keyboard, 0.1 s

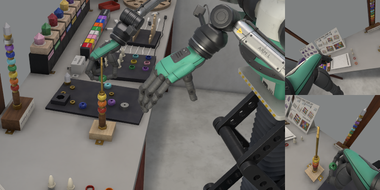R -102 791 1282, 5 94 -33, -98 -1 -18, 10, tips 17 29 106, 18 64 108, 7 43 64, -10 41 57, -22 41 52. L 79 577 868, 0 100 0, 97 0 23, 96, tips 15 12 123, 21 -106 124, 4 -106 125, -13 -107 122, -28 -104 102. Base. Camera 1751, 2 55 84, 100 -4 0

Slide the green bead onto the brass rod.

R> a1 r24 s5 x10
